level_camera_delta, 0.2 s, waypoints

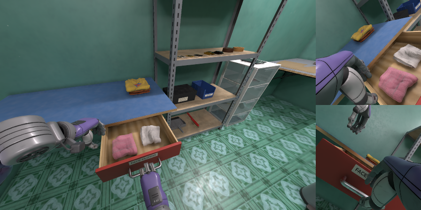R -50 481 175, -22 76 61, -25 -65 72, 32, tips 15 23 125, 21 70 126, 4 70 125, -13 71 122. L -232 348 257, 0 99 14, -4 14 -99, 37, tips 15 -21 124, 21 -73 125, 4 -73 125, -13 -74 122. Base. Head -17 36. Camera 1201, 0 58 81, 100 0 0

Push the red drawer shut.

R495517513500500500501t500499500i500500500m500500500r500501500 L501500500500500500501t500500500i500500500r500501500 B500500500
